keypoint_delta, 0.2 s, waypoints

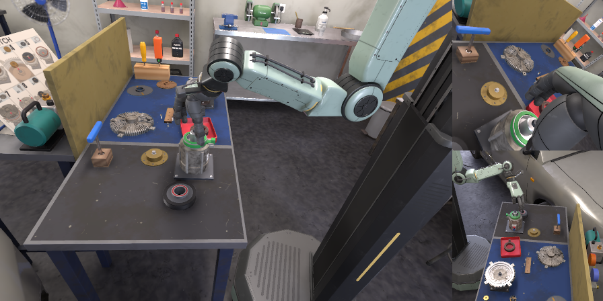R -68 391 604, 1 100 -1, -54 1 84, 105, tips 20 -6 149, 31 118 150, 8 119 150, -13 48 80. Base. Camera 582, 6 61 79, 100 -9 0

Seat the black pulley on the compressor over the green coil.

R498500482511501517485499486t500500500i500500500m500500500r500500500 B501500500
